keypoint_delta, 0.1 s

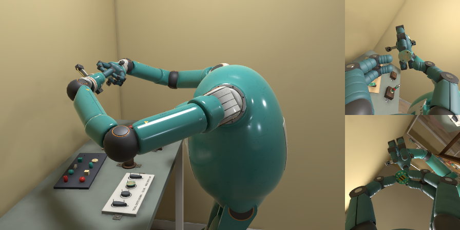R -258 219 1245, -17 -1 -99, 78 61 -14, 23, tips 0 -21 130, 12 18 131, -12 18 130. L -263 226 1227, 16 0 99, 78 -61 -13, 37, tips 0 28 130, 12 -27 131, -12 -27 131. Base. Camera 577, 0 30 95, 100 1 0

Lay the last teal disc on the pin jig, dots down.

R500500500512508498489491502t500504498i500496499m500498499 L502500501500495501493501501t500500500i500500500m500500500
